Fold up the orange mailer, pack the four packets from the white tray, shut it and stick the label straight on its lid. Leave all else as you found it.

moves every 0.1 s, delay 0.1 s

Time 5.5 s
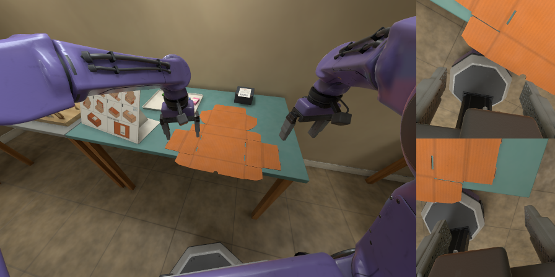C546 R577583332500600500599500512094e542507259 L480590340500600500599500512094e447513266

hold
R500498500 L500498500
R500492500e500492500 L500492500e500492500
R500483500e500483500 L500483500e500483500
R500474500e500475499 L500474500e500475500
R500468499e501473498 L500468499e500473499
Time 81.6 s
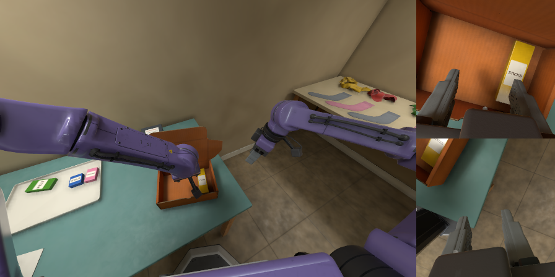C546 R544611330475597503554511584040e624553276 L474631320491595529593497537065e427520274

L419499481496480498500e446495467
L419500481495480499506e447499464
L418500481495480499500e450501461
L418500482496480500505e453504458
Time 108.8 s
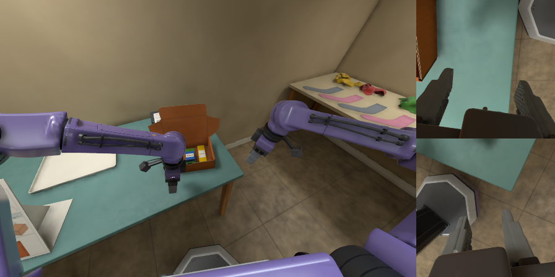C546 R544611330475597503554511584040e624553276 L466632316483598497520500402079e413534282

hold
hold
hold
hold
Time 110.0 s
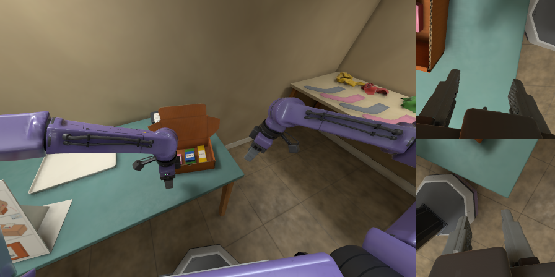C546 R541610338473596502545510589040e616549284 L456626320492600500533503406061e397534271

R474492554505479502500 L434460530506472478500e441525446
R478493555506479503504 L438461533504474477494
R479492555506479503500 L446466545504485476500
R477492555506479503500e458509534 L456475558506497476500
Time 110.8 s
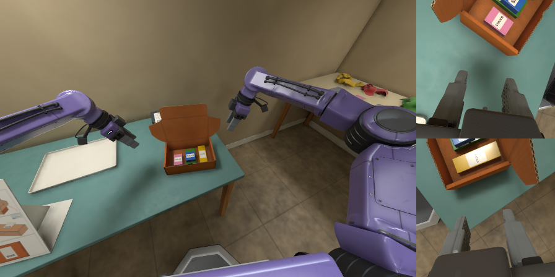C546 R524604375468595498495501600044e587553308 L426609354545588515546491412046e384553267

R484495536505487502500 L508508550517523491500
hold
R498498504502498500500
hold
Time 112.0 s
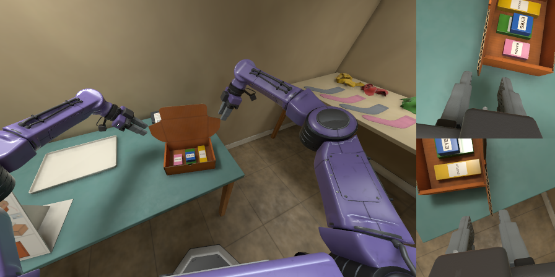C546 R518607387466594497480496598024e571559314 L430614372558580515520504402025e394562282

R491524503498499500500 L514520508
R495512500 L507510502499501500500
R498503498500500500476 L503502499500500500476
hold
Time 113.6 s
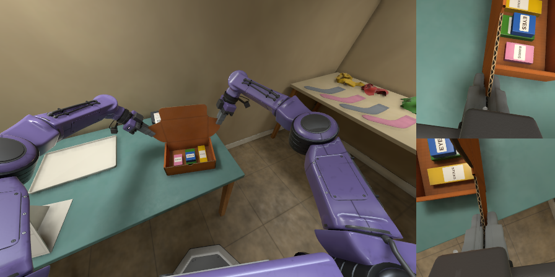C546 R515615388466594495480498598006e569562314 L434621374560580511516502401006e405553287

R500500498500503500500 L501500499500497500500e521481504
R500500494500514500500 L501500495500488500500e514469494
R501500488500527501500e538483491 L504500490500476500500
R499500482500538501500e544477486 L507500485500464500500
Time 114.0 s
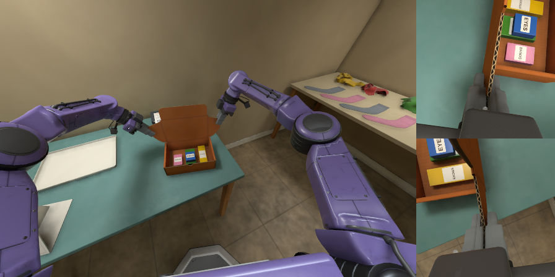C546 R515615387466594498488498599006e574559312 L435621373559579516523502403006e410544285

R497500478500545502500e539472483 L510500482500456499500
R493500477500548502500e525466482 L514500482500451499500
R489501477501550502500e510461482 L518500482501450499500
R486502476504550504500e497456481 L520502483504450498500
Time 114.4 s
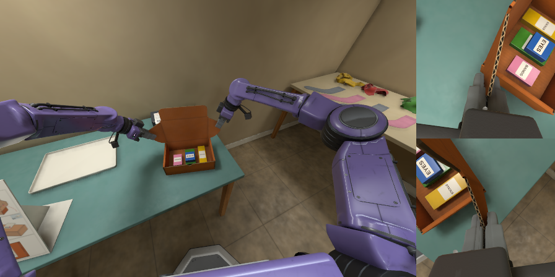C546 R514615380469593517541497591006e585548307 L437621367543579544569502428006e413527274

R485504476507549505500e483450479 L521504483508451498500
R484506476509548506500e467447477 L522506484511453497500
R483507479510545507500e449448476 L522507486512455497500
R484508482511541508500e436453473 L521507490513460495500
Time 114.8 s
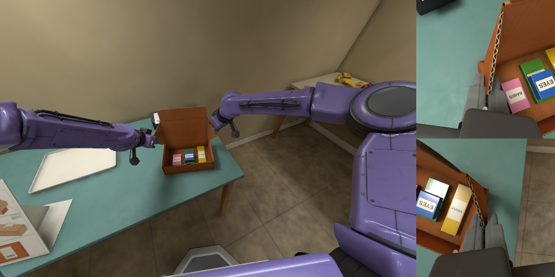C546 R509616372480589540585496552006e576531299 L443622362511572568598505480006e415523272

R486509486513534509500e427460469 L519509492515466495500
R491511487516525509500e422469464 L516510493517476496500
R497513487517516507500e431481467 L512512492519485498500
R502516487519508504500e459495484 L508514492520494501500
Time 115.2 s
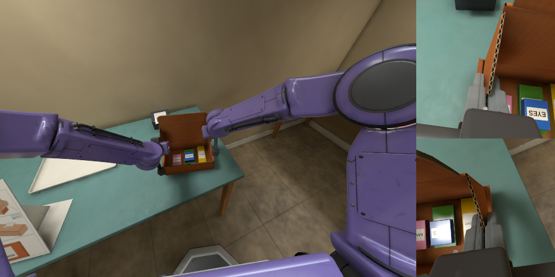C546 R505620366490579560599501515006e551519288 L449625359484559580598500519006e422527280

R504519487521501503500 L506516492522500503500
R504521489524497503500e510521527 L504517492523503505500
R504524490526495502500e516534539 L503519493525505507500
R501521492523495502500e515538540 L503517493522505506500
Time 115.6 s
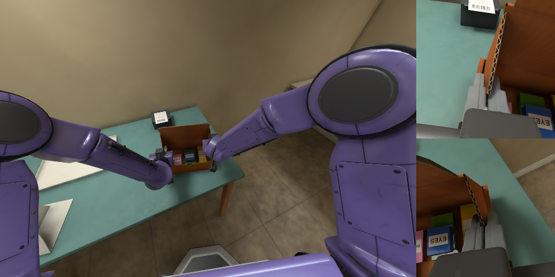C546 R506626361489561579599501514006e551524293 L450630356481535592598499520006e434536289

R500514495515497501500e510529528 L502512496514504504500
hold
R499501500502500500500
L500499499500500500500
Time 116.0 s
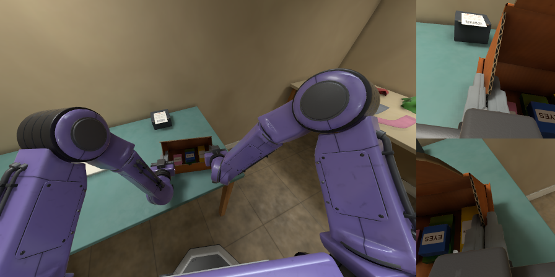C546 R506630359485547587598500517006e553531300 L450635354484518597599501516006e442542292

hold
hold
R500500501501500500514
L501500500
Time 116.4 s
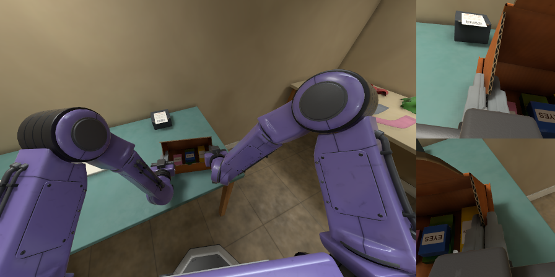C546 R506630359485546587598500518008e553531300 L450634354484518597599501516006e442542293

hold
hold
R502496495e507498499
R504489481e520496499
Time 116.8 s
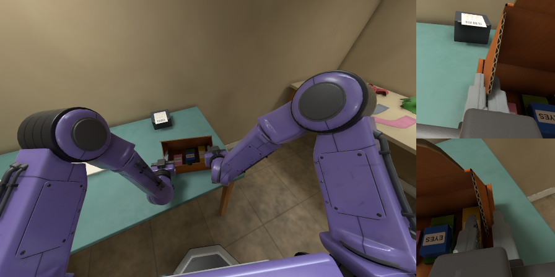C546 R506630359485546588598500518020e553531300 L450634354484518597599501516006e443542293

R506483468e533495499
R507479461e540497500
R518480469499500499500e555503500
R540484488496500498500e574503491
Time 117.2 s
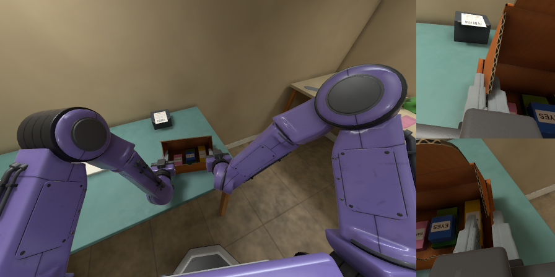C546 R509624347484546587598499518020e567530300 L450634354484518597599501516006e443542293

R554485507490499494515e575490474
R549480519481496489500e551469454
R530473521474493485511e511452445
R512471519474491484500e478450448
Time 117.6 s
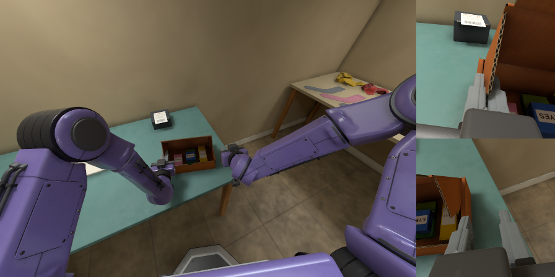C546 R525618351488563576597492522044e585522288 L450634354484518597599501516006e442542293

R502472518478490486500e471464463
R499475518481488487508e492489487
R500477520480484485500e523517513
R500479520476478483508e532533530
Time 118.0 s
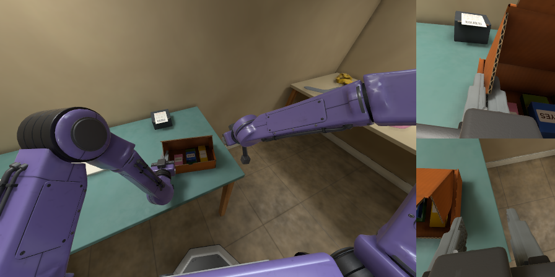C546 R527608358492582557591483538052e583515281 L450634354484518597599501516006e443542293

R498480519474473482500e519535536
R492480517474470484510e497530536
R481482515477468486500e479525535
R472484513479466488511e465524535
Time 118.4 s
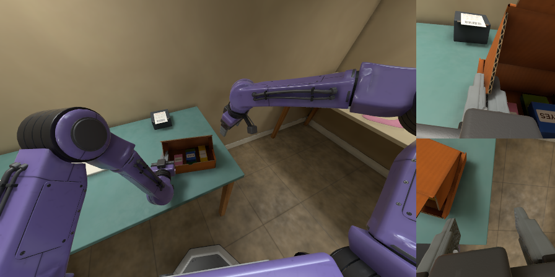C546 R524601364496596527568483571070e585527293 L450634354484518597599501516006e442542293

R463486512481464490500e453524534
R455488510483464492504e444526531
R442492505487465495500e438527525
R431496499491467497500e433528518
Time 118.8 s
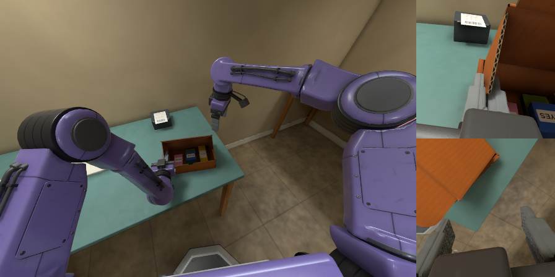C546 R509596368499600504530496595085e567536304 L450634354484518597599501516006e443542293

R423500492495470498500e430527510
R421503488499473499500
R425507485501477500500
R434510482501480501500
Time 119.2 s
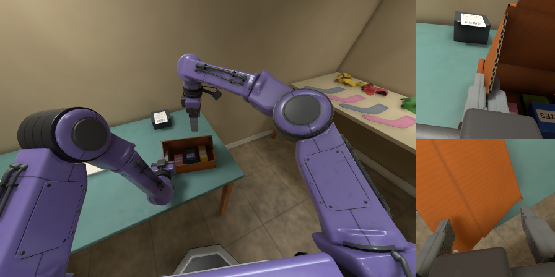C546 R482597364500600499496501600085e543545306 L450634354484518597599501516006e443542293

R457516479501487500500
R481521477
R498528480
R504531484
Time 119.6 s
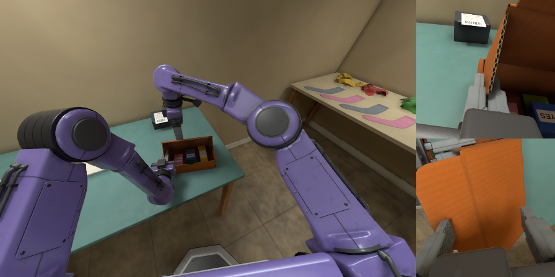C546 R472604356501600500484500599085e538546305 L450634354484518597599501516006e443542293

R502536494e510508507
R500538502500500500479
R499536505497500500500
R500531504497501500460
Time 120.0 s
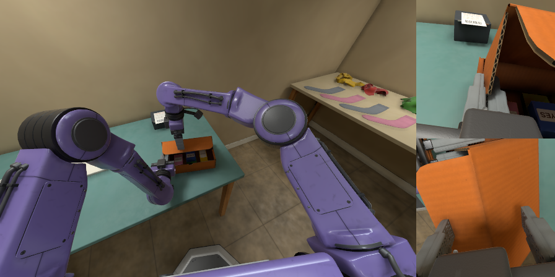C546 R472615355500600498484502599065e539550307 L450634355484518597599501516006e442542293

R500523508508501501473
R500519511519501502500
R500516509519500503495
hold
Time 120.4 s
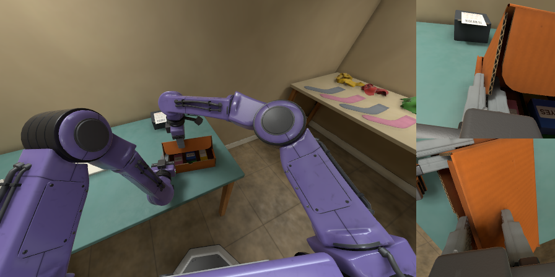C546 R471620358498599513484486598038e542547306 L450635354484518597599501516006e443543293

R501507502503500501490
R501507502
R501507500499501500506
R501507500498501500500
